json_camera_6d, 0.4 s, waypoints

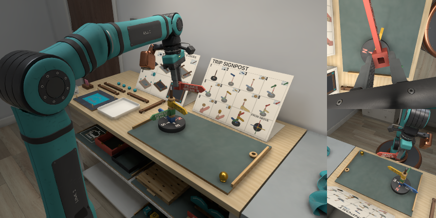R 57 -109 971, 16 90 41, -45 43 -78, 26. Camera 624, -3 -88 -47
{"arm": {"position": [0.057, -0.109, 0.971], "rotation": [0.878, 0.058, -0.475, -0.451, 0.434, -0.780], "gripper": 0.026}}

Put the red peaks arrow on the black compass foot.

{"arm": {"position": [0.014, -0.131, 1.024], "rotation": [0.899, -0.337, 0.279, 0.409, 0.418, -0.811], "gripper": 0.014}}
